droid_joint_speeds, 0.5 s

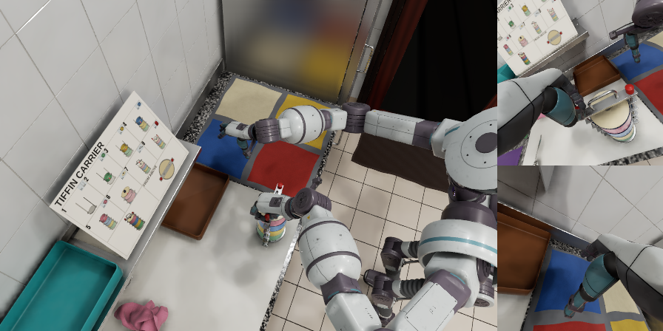R joints 87 19 -52 88 18 -94 60, 900 -54 156, 13 -4 -99, 95 -29 13, 119, tips 21 -14 152, 30 130 154, 6 130 155. L joints -13 123 43 130 68 -60 82, 641 231 275, 4 -3 -100, -100 -9 -4, 1, tips 21 -49 152, 30 -66 153, 4 -75 154. Torso joints 447. Base. Camera 496 763 1519, 20 -47 -86, -92 -39 0

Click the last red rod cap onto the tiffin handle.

[0.00, 0.00, 0.00, -0.01, 0.00, 0.00, 0.00, 0.00, 0.000, 0.000, 0.000, 0.000, 0.000, 0.000, 0.000, 0.000, 0.000, -0.02, 0.04, -0.01, 0.00, -0.04, -0.03, 0.05, 1.00, 0.000, 0.000, 0.000, 0.000, 0.000, 0.000, 0.001, 0.005, -0.004, 0.000, 0.000, 0.000, 0.000]
